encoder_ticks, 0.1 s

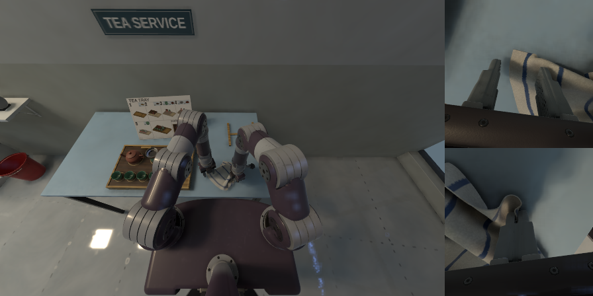R joints -19 51 51 74 3 7 -101, 354 -89 14, -6 -1 -100, -89 -44 6, 2. L joints -15 76 -2 104 21 6 -162, 392 88 29, -8 -2 -100, 40 -91 -1, 46. Torso joints 850. Base. Head 0 57. Camera 13 0 913, 54 0 -84, 0 -100 0
1836,2626,2634,2892,2082,2125,902,2,1872,2916,2021,3232,2293,2120,203,46,850,0,0,2048,2048,2697

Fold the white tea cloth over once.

1836,2630,2633,2890,2076,2125,908,1,1871,2933,2023,3215,2292,2119,203,46,850,0,0,2048,2049,2697
